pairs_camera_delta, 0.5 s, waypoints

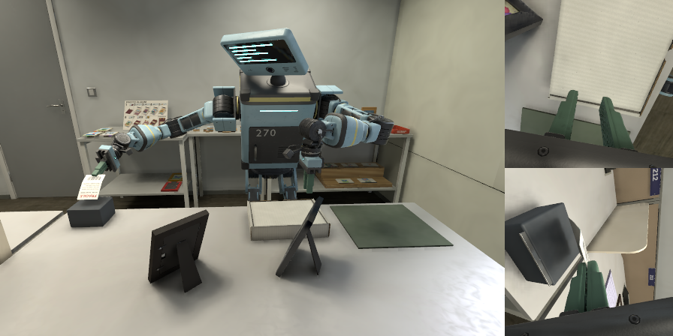R -628 26 1078, -13 68 -72, 1 -73 -69, 0. L 197 70 952, 0 95 32, -8 -32 95, 28. Base. Camera 536, 0 -95 -32

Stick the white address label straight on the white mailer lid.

R: position x=-1 y=+0 z=+1 rotation rx=+0.0 ry=+0.0 rz=-0.1 grip=+1 | base forward=+0 left=+0 turn_left=+0.0
